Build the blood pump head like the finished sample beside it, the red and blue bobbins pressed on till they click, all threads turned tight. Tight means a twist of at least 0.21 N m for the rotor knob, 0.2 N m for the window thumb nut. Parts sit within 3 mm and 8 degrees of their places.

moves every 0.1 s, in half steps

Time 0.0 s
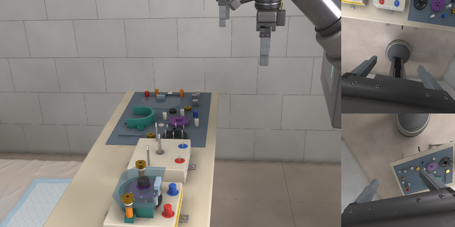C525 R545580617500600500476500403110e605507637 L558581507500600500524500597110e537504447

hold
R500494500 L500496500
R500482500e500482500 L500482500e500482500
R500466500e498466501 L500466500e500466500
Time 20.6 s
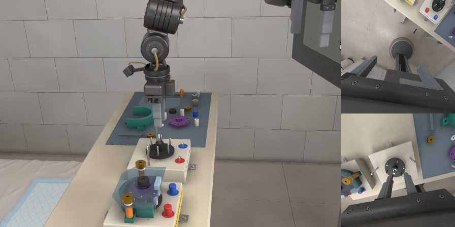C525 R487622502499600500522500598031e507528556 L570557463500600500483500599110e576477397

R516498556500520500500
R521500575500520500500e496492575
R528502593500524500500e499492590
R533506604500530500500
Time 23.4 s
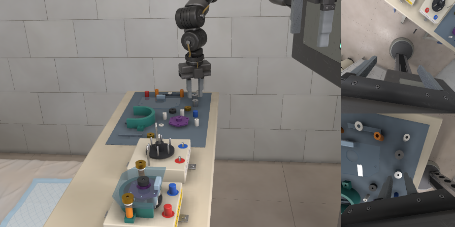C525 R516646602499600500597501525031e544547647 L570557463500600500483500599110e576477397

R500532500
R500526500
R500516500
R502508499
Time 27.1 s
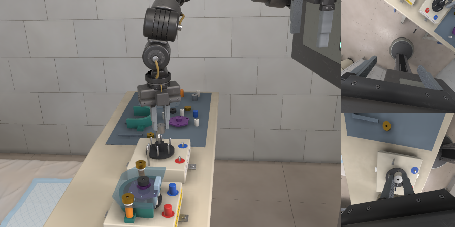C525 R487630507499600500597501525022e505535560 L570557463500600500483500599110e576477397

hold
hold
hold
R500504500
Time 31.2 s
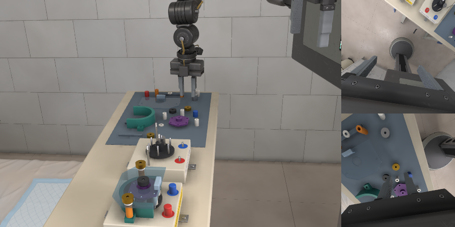C525 R510639592499600500594500465032e532542638 L570557463500600500483500599110e576477397

R528520600500520500500
R527518596500518500500
R524516585500518500500e570508547
R519514569502514499500e553506535
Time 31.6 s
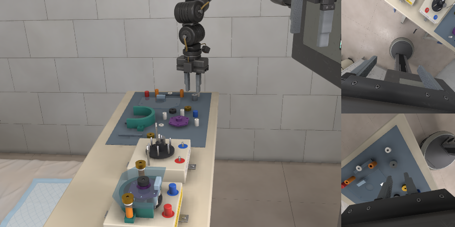C525 R515643611500600499588500453032e549546651 L570557463500600500483500599110e576477397

R512510547503510500500
R509506531501506502500
R504502515500504500500
hold
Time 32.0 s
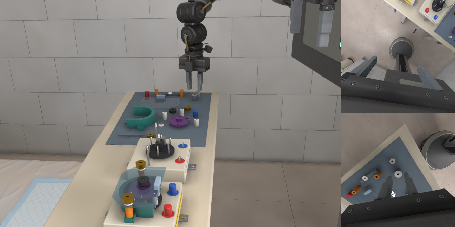C525 R517644617500600500586500449032e555547654 L570557463500600500483500599110e576477397

hold
hold
hold
R500510500
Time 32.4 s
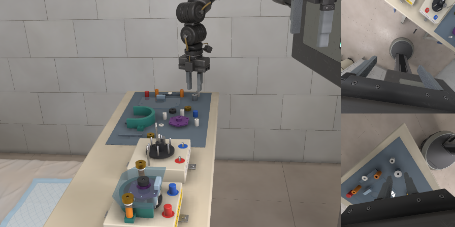C525 R517644616500600500586500449032e555547654 L570557463500600500483500599110e576477397

R498520501
R498530501e495514497
R500532500e496518495
R500526500
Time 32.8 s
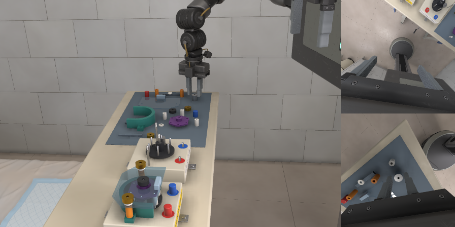C525 R516650617500600500586500449032e553549654 L570557463500600500483500599110e576477397

R502516499
R502508499
hold
hold
R500500500500500500468
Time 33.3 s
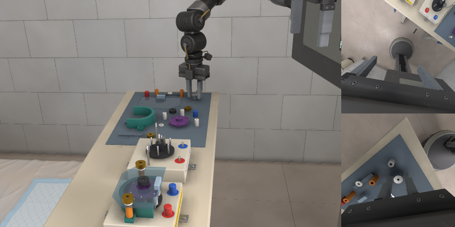C525 R516652616500600500586500449032e553550653 L570557463500600500483500599110e576477397

hold
hold
hold
hold
hold
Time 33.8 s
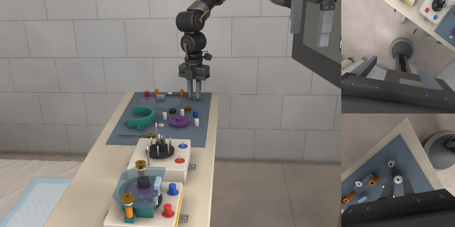C525 R516652617500600500586500449022e553550653 L570557463500600500483500599110e576477397

R500482497
R499462493
R492448471
R487448444
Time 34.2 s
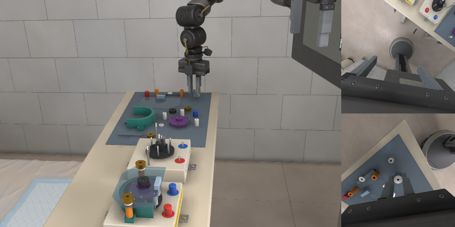C525 R516645614500600500586500449022e553548653 L570557463500600500483500599110e576477397

R478456418
R473466399
R473472391e412474434
R472472390
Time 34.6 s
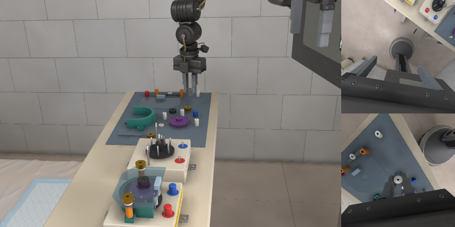C525 R511638595500600500586500449022e538544643 L570557463500600500483500599110e576477397

R472472390
R473472391
R473472391
R473472391e437476404
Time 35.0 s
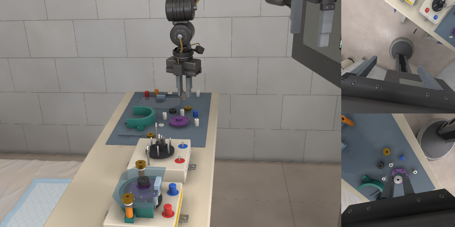C525 R506633574500600500586500449022e521540625 L570557463500600500483500599110e576477397

R472472390e443462395
R470470391e451456393
R473470391e461464399
R473472391e467474401
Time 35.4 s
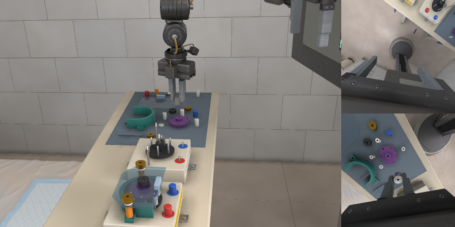C525 R499626549500600500586500449022e511532603 L570557463500600500483500599110e576477397

R474472393
R471472393
R473476391e487476393
R473480391e496466388
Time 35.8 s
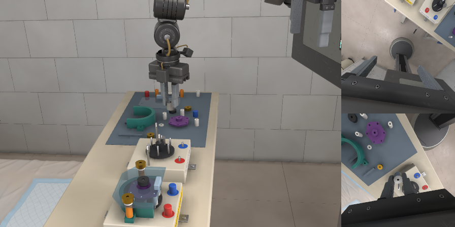C525 R493621526500600500586500449022e506528580 L570557463500600500483500599110e576477397

R472486390
R472496390
R473504391
R472510400
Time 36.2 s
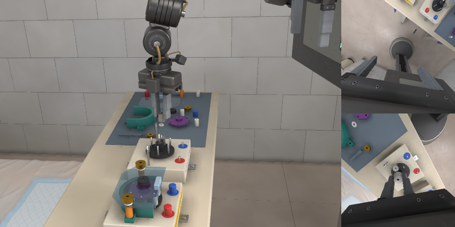C525 R487619502500600500586500449022e507527556 L570557463500600500483500599110e576477397

R481530428
R491550459
R494550482
R495532494
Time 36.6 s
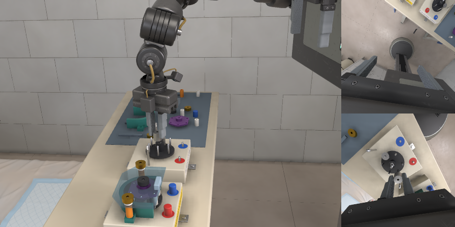C525 R485627491500600500586500449022e508535543 L570557463500600500483500599110e576477397

R497516500
hold
hold
hold
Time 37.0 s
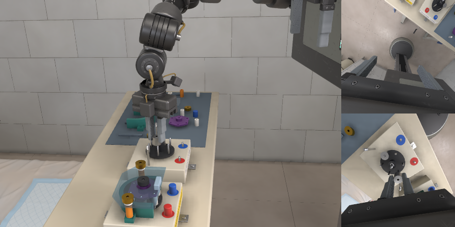C525 R484629491500600500586500449022e508537542 L570557463500600500483500599110e576477397

R501504502e502494496
R501510502e500500500
R503510500
R502508499
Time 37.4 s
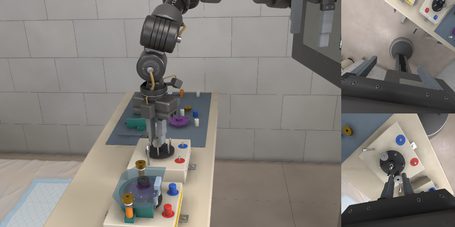C525 R484631491500600500586500449022e508537542 L570557463500600500483500599110e576477397

R500508500
R500506500
hold
R500500500
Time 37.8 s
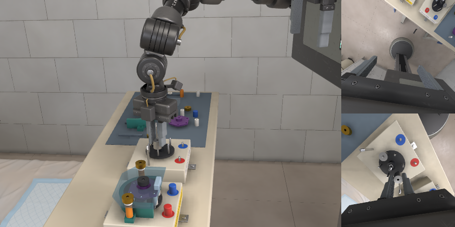C525 R484632491500600500586500449022e508538542 L570557463500600500483500599110e576477397

hold
hold
R500516500
R500530500
R500534500
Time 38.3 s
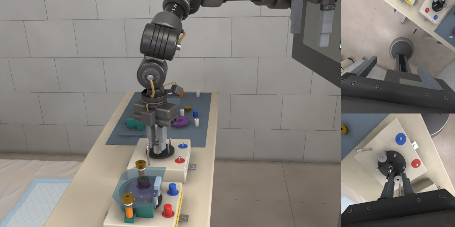C525 R484637491500600500586500449022e508540541 L570557463500600500483500599110e576477397

R500524500500500500510
R501514502501500502507
R501504502
hold
